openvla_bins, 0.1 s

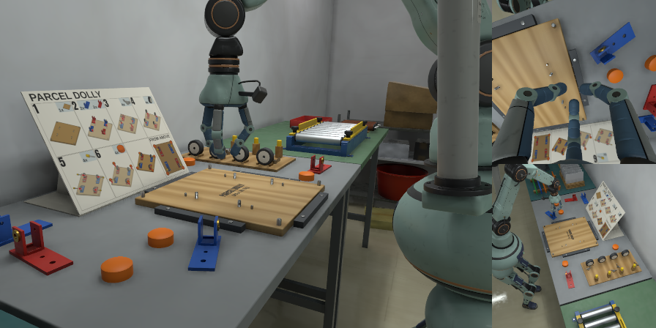R -45 -28 736, -2 97 24, -94 7 -33, 23, tips 0 -21 145, 16 10 145, -16 10 145. Base. Camera 1114, 2 -97 -24

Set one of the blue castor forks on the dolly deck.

128 134 124 128 133 129 54 128 128 128 128 128 128 128 128 128 128 128 128
